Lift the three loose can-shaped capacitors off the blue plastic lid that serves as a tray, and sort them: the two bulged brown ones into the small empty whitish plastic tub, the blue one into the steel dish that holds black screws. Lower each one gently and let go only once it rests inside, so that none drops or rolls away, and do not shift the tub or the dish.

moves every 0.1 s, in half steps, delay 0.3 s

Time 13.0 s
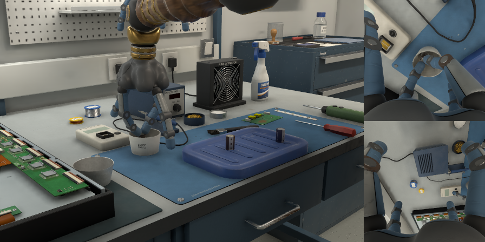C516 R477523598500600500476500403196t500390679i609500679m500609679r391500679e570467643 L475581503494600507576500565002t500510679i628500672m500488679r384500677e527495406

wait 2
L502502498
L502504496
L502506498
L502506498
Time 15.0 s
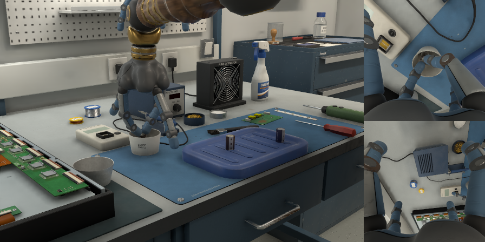C516 R477523598500600500476500403196t500390679i609500679m500609679r391500679e570467643 L475580502494600507576500565004t500512678i636500666m500488678r368500668e527495405

L551456485e504478474
L576472479i503500497e512492459
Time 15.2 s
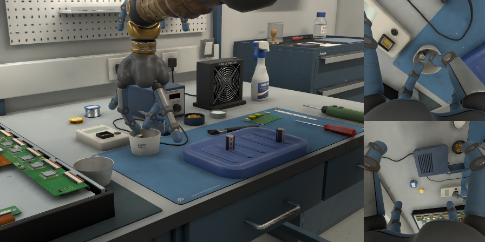C516 R477523598500600500476500403196t500390679i609500679m500609679r391500679e570467643 L476577502494600506576500565011t500515679i639500664m500485679r359500662e527494405

L590488476i503500497e516506458
L592496476e517506460
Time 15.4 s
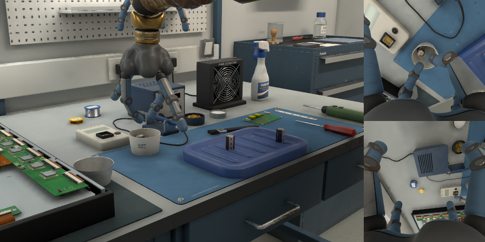C516 R477523598501600500476500403196t500390679i609500679m500609679r391500679e570467643 L479571502494600507576501565012t500516679i641500662m500484679r355500658e527491403

L594500475i506500495e517508464
L592500476e517508466
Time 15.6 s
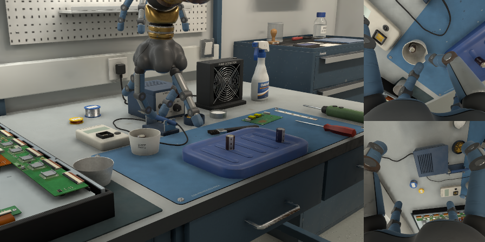C516 R477523598501600500476500403196t500390679i609500679m500609679r391500679e570467643 L488568499493600507576501565012t500515679i640500662m500484679r354500657e528489398

L592500476i505500496e517510468
L592500478i503500497e517512468
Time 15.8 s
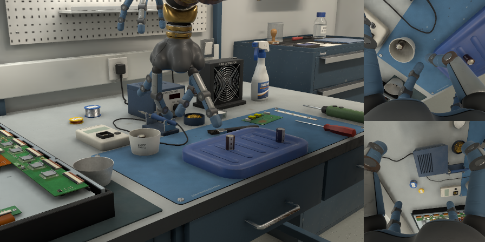C516 R477523598500600500476500403196t500390679i609500679m500609679r391500679e570467643 L498568497493600507576501565012t500515679i640500663m500484679r354500657e530490393

L586500478e516510472
L578500479e512508481
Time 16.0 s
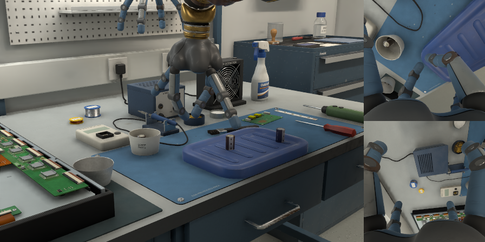C516 R477523598500600500476500403196t500390679i609500679m500609679r391500679e570467643 L508568494493600507576501565012t500515679i644500659m500484679r354500658e532490388

L561500484e509508487
L541500488e507506489
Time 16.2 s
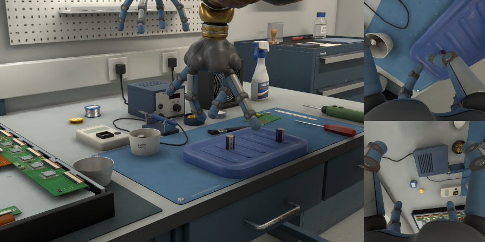C516 R477523598501600500476500403196t500390679i609500679m500609679r391500679e570468643 L518568492493600507576501565012t500515679i645500659m500484679r354500658e534491385

L522500494
L510500497
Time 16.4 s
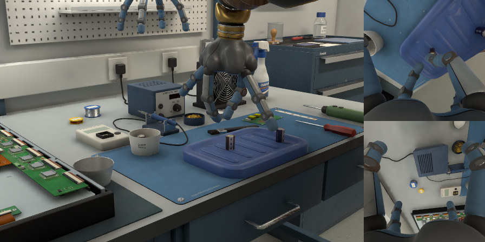C516 R477523598500600500476500403196t500390679i609500679m500609679r391500679e570468643 L526568490493600507576501565012t500515679i646500658m500484679r354500658e536492382

hold
hold
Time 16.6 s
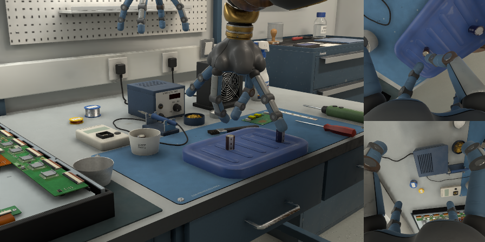C516 R477523598500600500476500403196t500390679i609500679m500609679r391500679e570467643 L530568489493600507576501565012t500515679i646500658m500484679r354500658e537493380

L500514500t500503500m500497500
L500528500t500504500m500496500
L500534498
